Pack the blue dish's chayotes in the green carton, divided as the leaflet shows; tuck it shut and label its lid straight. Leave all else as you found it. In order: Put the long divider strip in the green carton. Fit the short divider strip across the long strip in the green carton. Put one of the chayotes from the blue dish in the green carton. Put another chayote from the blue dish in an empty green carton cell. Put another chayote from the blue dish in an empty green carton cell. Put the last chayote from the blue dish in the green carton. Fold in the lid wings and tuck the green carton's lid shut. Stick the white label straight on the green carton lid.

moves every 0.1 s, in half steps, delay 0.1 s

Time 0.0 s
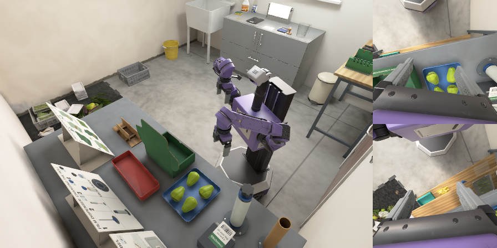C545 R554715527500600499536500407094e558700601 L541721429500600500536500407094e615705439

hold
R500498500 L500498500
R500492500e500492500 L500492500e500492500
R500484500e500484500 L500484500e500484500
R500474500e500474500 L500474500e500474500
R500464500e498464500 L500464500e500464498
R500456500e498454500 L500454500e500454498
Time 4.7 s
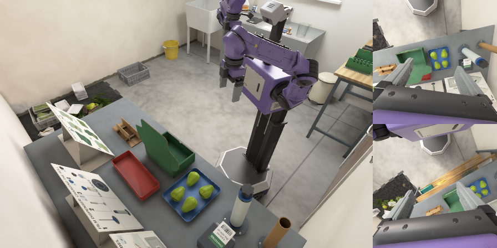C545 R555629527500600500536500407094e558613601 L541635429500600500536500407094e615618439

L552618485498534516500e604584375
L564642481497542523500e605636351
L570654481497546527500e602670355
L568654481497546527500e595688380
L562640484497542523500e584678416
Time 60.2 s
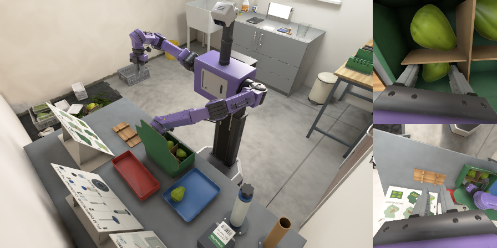C545 R428678534492597479593500462025e450661619 L456761456493599493546497411067e533668443

L502482502
L504454503
L506424503e519452491
L513402504e527440488
L531400488500498500512e541436476
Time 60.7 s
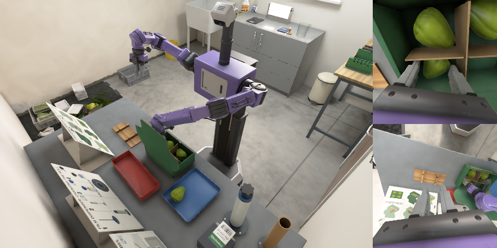C545 R427679534492597479593500462025e450661619 L456756456493599493546497411066e534665443

L558410464e565432459
L586424434502498498500e589440440
L609432413e612444431
L619438397503496496500e626454431
L625440391503496496500e633462436
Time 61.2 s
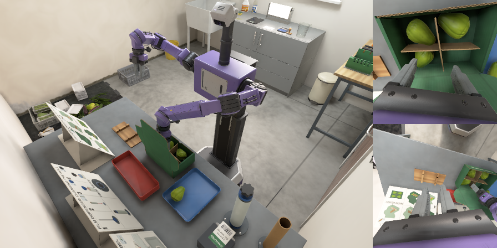C545 R427678535492597479593500462025e450661619 L467739449492599493547497412078e547652435

L622440385503494496500e634472446
L617440381503494496500e631484454
L610442374505494495500e624494463
L606442369505494493500e613502473
L597444362505494493500e596508479
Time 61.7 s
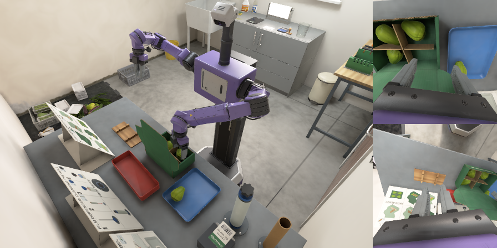C545 R428678534492597479593500462025e450661619 L490727426494600495550499413078e573647424

L585446353e577510486
L561458351503496494500e539516489
L531476353503496494500
L491508370503496496500
L450544396501496496500
